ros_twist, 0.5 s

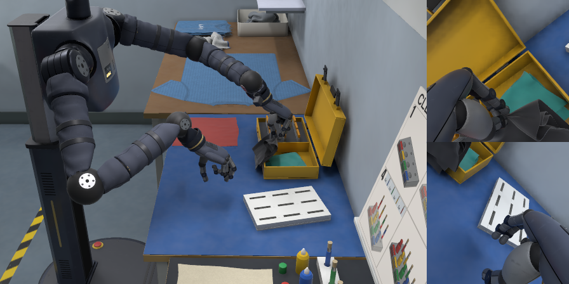R 477 -198 112, 0 1 -100, 98 19 1, 47, tips 15 16 125, 24 78 126, 7 78 126, -10 40 66, -21 39 60. L 677 67 118, -1 0 -100, -100 -5 1, 0, tips 13 -34 124, 23 -45 124, 6 -47 126, -10 -43 56, -22 -42 51. Base. Camera 583 -1496 946, -8 87 -48, 100 8 -1

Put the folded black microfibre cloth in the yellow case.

right_twist: {linear: {x: 0.000, y: 0.000, z: 0.000}, angular: {x: 0.00, y: 0.00, z: 0.00}}
right_gripper: {position: 0.047}
right_thumb: {thumb_x: 0.000, thumb_y: 0.000, thumb_z: 0.000}
right_index: {index_x: 0.000, index_y: 0.000, index_z: 0.000}
right_middle: {middle_x: 0.000, middle_y: 0.000, middle_z: 0.000}
right_ring: {ring_x: 0.000, ring_y: 0.000, ring_z: 0.000}
right_little: {little_x: 0.000, little_y: 0.000, little_z: 0.000}
left_twist: {linear: {x: 0.076, y: 0.004, z: -0.071}, angular: {x: 0.00, y: 0.00, z: 0.00}}
left_gripper: {position: 0.000}
left_thumb: {thumb_x: 0.000, thumb_y: 0.000, thumb_z: 0.000}
left_index: {index_x: 0.000, index_y: 0.000, index_z: 0.000}
left_middle: {middle_x: 0.000, middle_y: 0.000, middle_z: 0.000}
left_ring: {ring_x: 0.000, ring_y: 0.000, ring_z: 0.000}
left_little: {little_x: 0.000, little_y: 0.000, little_z: 0.000}
cmd_vel: {linear: {x: 0.000, y: 0.000}, angular: {z: 0.000}}
